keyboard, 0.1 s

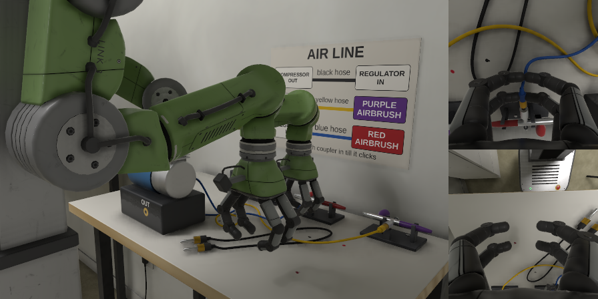R 54 283 595, 0 100 0, -69 0 72, 39, tips 18 -28 131, 18 28 130, -18 28 131, -18 -28 130. L 175 332 859, 0 100 0, -62 0 79, 0, tips 18 8 131, 18 -5 130, -18 -12 129, -18 10 129. Base. Camera 362, 0 20 98, 100 0 0

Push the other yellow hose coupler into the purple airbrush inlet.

R> x1 L> d2 r1 w2
